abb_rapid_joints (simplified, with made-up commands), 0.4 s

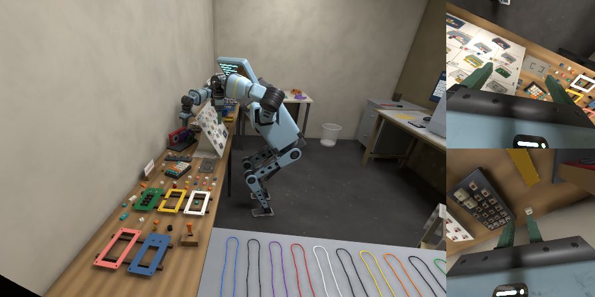R joints 139 6 -103 64 -86 84 -96, 655 -43 68, 19 -11 -98, 46 89 -1, 26. L joints 30 121 35 114 130 -98 39, 387 355 260, 0 0 -100, 0 100 0, 110. Torso joints 246. Base. Camera 407 1476 645, -3 -89 -46, -100 4 -1
T_ROB_R: MoveAbsJ [139.4,6.0,-103.4,64.0,-85.9,84.1,-96.0], v10, fine, tool0;
T_ROB_R: g_MoveTo 26.0;
T_ROB_L: MoveAbsJ [30.0,121.5,34.7,114.4,129.6,-97.9,39.1], v10, fine, tool0;
T_ROB_L: g_MoveTo 110.0;
Set_torso [246.2];
Set_base [0.0,0.0,0.0];

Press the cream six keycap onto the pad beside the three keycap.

T_ROB_R: MoveAbsJ [137.8,5.7,-103.1,63.4,-88.8,79.5,-109.7], v60, fine, tool0;
Set_base [-0.2,0.0,0.0];
